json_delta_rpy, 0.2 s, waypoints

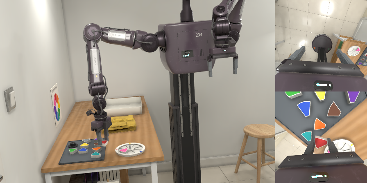R 175 -528 72, 0 0 -100, -73 69 0, 43. L 372 55 403, 0 0 -100, 0 -100 0, 110. Base. Camera 1740 -552 678, -96 14 -22, 16 98 -8

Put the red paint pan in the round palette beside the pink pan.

{"right": {"position": {"x": -0.1, "y": 30.3, "z": -0.4}, "rotation": {"roll": 0.1, "pitch": 0.1, "yaw": -17.0}, "grip": 0.37}, "left": {"position": {"x": 0.0, "y": -0.2, "z": 0.0}, "rotation": {"roll": -0.1, "pitch": -0.1, "yaw": 0.0}}}
